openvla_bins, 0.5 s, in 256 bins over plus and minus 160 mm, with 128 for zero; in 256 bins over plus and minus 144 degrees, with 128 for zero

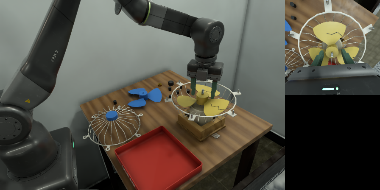R 223 -7 714, 11 83 55, 88 18 -45, 59. Camera 571, -11 -83 -55

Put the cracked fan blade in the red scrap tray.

128 129 128 128 128 128 25
